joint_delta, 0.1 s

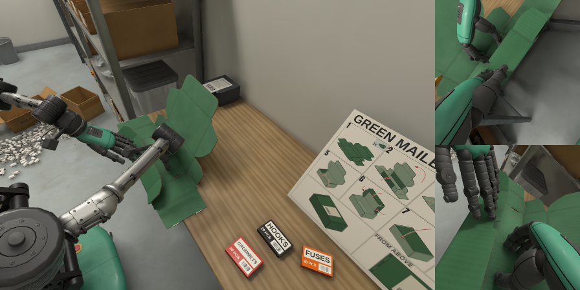R joints 64 29 -74 66 96 -55 -56, 548 -70 818, 0 0 -100, 19 98 0, 44, tips 14 18 124, 21 77 126, 4 77 126, -13 77 122, -28 79 109. L joints 34 31 -59 117 23 -83 42, 385 21 832, -14 7 -99, -91 38 16, 30, tips 56 -104 74, 26 -140 101, 5 -158 97, -18 -145 98, -40 -123 85. Torso joints 288. Base. Camera 419 -568 1394, 40 58 -72, 83 -56 1

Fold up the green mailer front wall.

R498482493467499491487505t499499500i501505501m502502502r500499500l500500500 L502484498452517506490499t500500500i500496495m496502502r500500500l500500500 T499 B500500500
